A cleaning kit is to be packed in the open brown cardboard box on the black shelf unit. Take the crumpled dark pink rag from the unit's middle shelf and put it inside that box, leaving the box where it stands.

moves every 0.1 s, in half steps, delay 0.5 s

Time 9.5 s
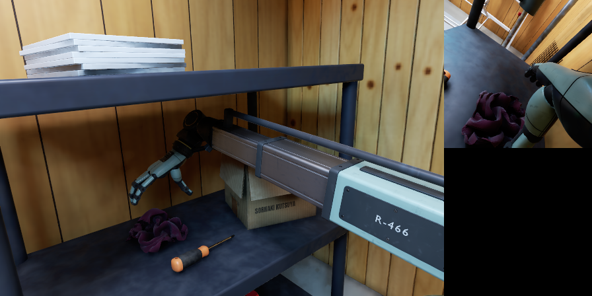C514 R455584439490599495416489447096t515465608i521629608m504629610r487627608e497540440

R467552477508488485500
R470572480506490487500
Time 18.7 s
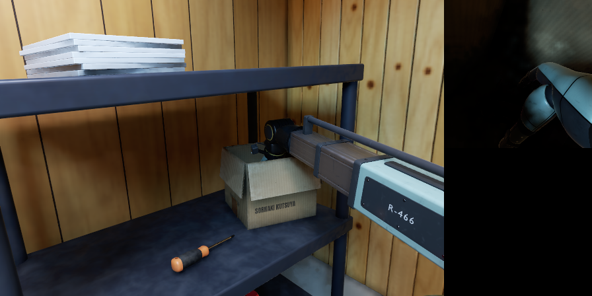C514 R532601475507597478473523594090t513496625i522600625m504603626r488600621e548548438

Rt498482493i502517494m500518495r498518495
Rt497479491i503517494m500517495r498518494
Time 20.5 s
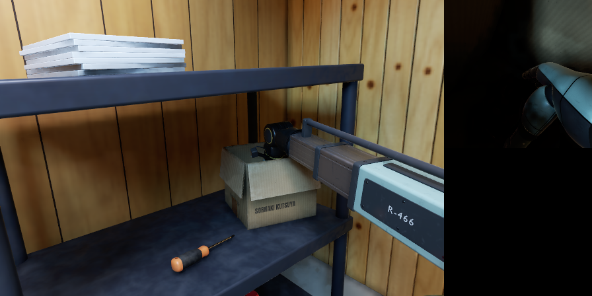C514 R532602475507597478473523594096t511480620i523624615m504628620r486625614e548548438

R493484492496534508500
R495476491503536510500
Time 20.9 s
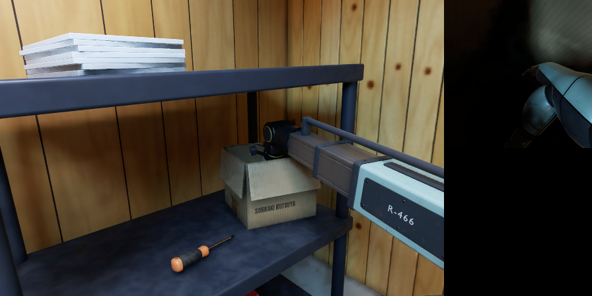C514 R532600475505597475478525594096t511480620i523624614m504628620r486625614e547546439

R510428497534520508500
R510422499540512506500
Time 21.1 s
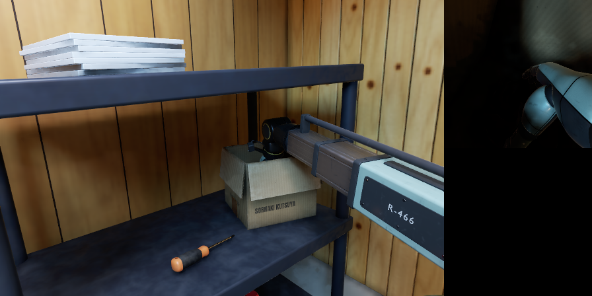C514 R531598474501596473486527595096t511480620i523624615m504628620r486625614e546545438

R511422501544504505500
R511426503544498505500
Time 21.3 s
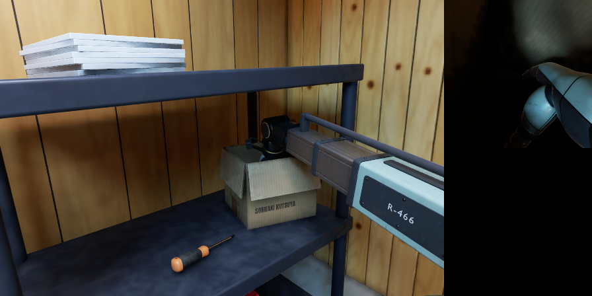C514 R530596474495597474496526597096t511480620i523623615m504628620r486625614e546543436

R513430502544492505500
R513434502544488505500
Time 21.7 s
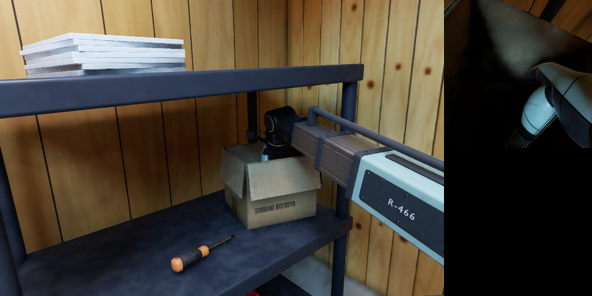C514 R532584474489599495507506600096t511480620i523624615m504628620r486625614e548537424

R513446500540478506500
R513446500538476507500
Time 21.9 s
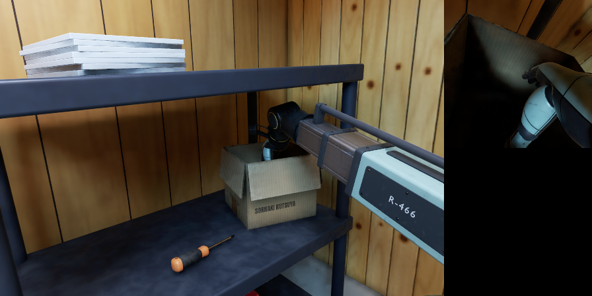C514 R533578475487599508507492599096t511480620i523624615m504628620r486625614e551535419

R514446498536476507500
R517444494534474508500
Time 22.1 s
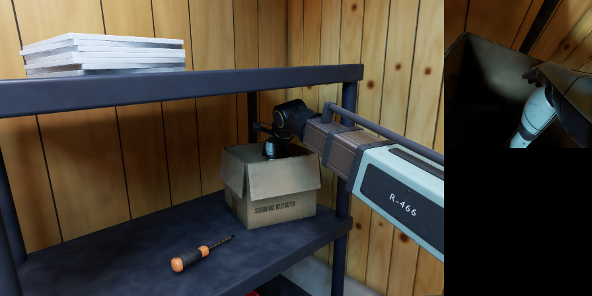C514 R534572476485597521503480598096t511480620i523624615m504628620r486625614e554535414

R518440490532470508500
R521438481528468510500
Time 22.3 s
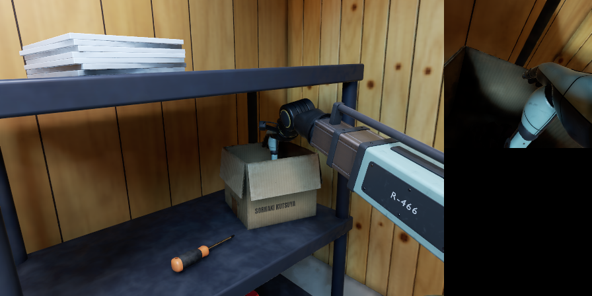C514 R535567476482593531497468595096t511480620i523624615m504628620r486625614e557535411

R525436467523464507500
R529440448516462505500
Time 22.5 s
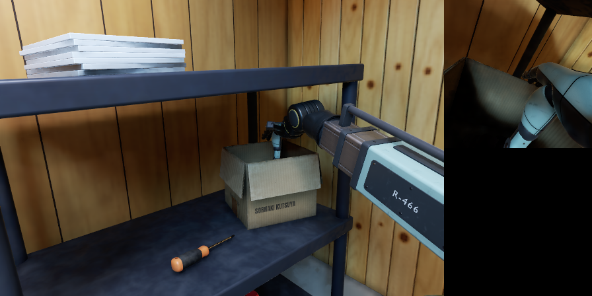C514 R536562476478589540491457590096t511480620i523624615m504628620r486625614e562535408

R533452426506460498500
R535470407493460492500
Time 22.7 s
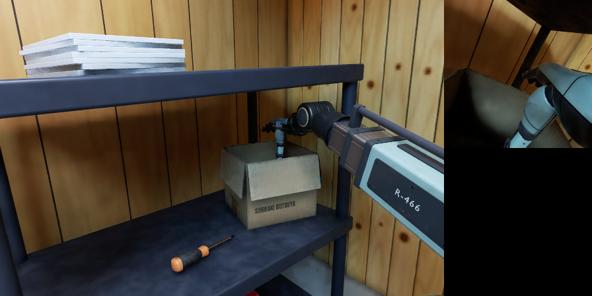C514 R537557476472584547485448584096t511480620i523624615m504628620r486625614e566535406

R534488392485462486500
R532502391481466481500
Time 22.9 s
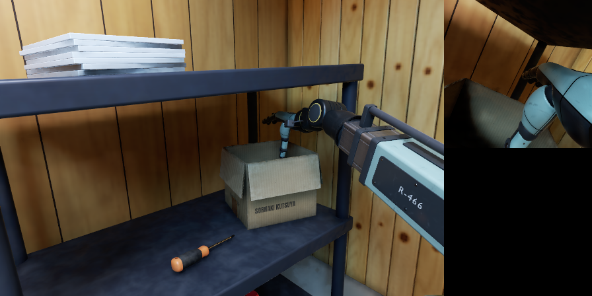C514 R539551474465579550478441578096t511480620i523624615m504628620r486625614e572534405

R529508396480470477500
R526508405480474477500
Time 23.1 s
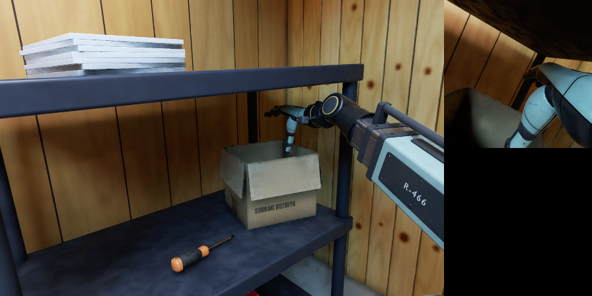C514 R541545470459576550470437572096t511480620i523624615m504628620r486625614e579532402

R521506422482478478500
R516504440486484482500
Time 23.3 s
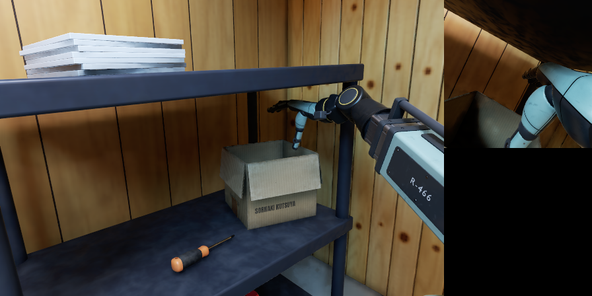C514 R544543461456578543460439569096t511480620i523624615m504628620r486625614e584529398

R508502466
hold
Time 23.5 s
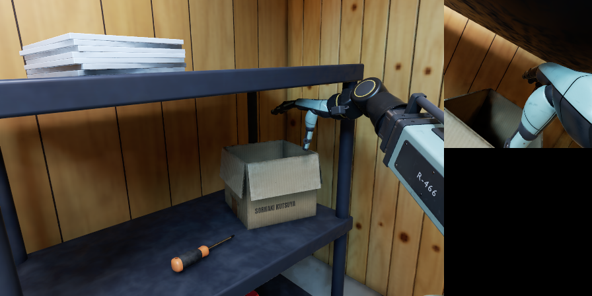C514 R547544451456583535450445567096t511480620i523624615m504628620r486625614e587527393

hold
hold
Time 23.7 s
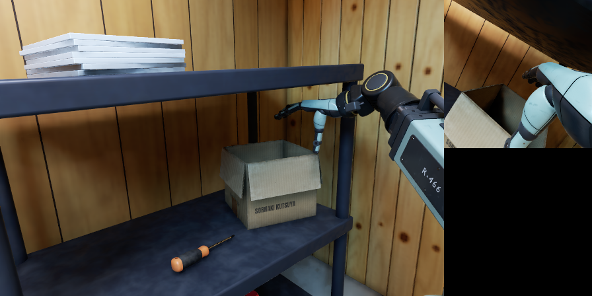C514 R550544442460587527441453566096t511480620i523624615m504628620r486625614e589524390

hold
hold
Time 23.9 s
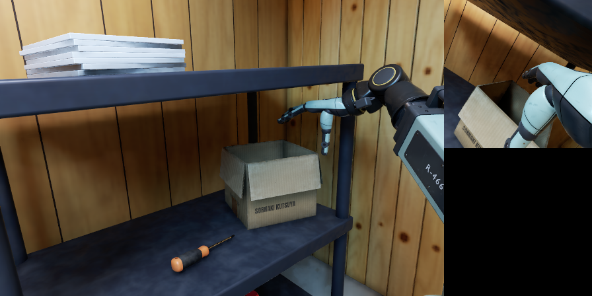C514 R551545437463590522436458564096t511480620i523624615m504628620r486625614e590523389

hold
hold
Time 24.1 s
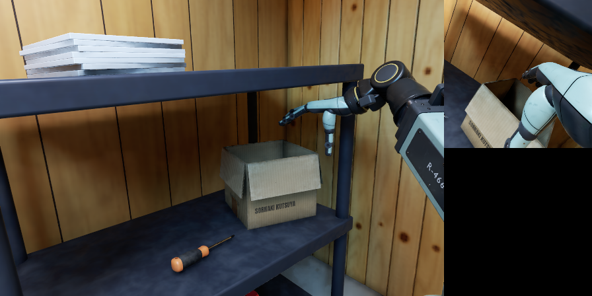C514 R552545436464591521435459564096t511480620i523624615m504628620r486625614e590522389

hold
hold
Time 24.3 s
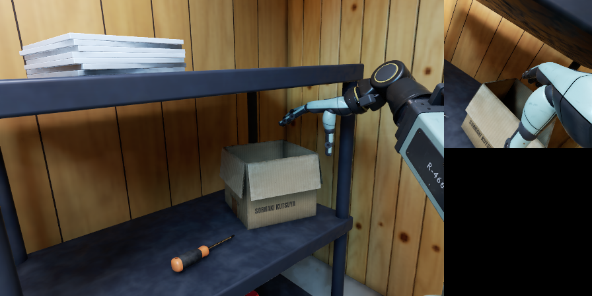C514 R552545436464591521435460565096t511480620i523624615m504628620r486625614e590522389

hold
hold
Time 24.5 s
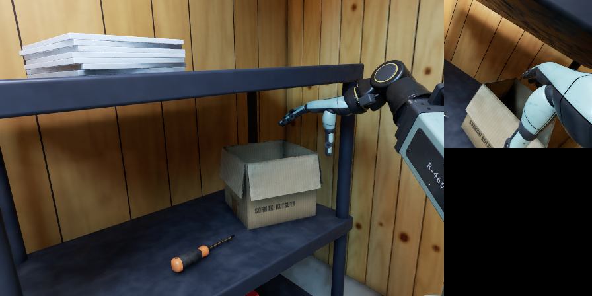C514 R552545436464591521435460565096t511480620i523624615m504628620r486625614e590522389

hold
hold
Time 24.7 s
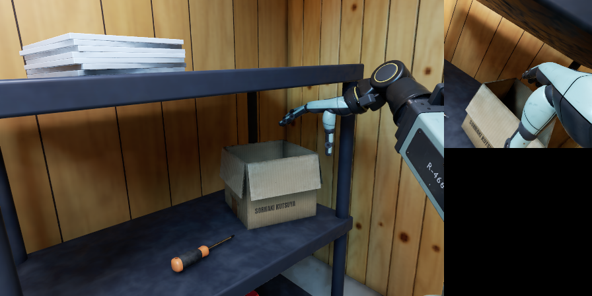C514 R552545436464591521435460565096t511480620i523624615m504628620r486625614e590522389

hold
hold
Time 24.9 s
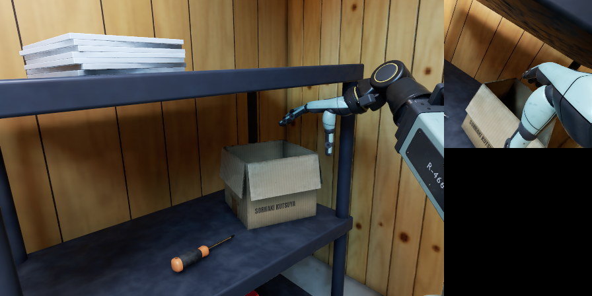C514 R552545436464591521435460565096t511480620i523624615m504628620r486625614e590522389

done
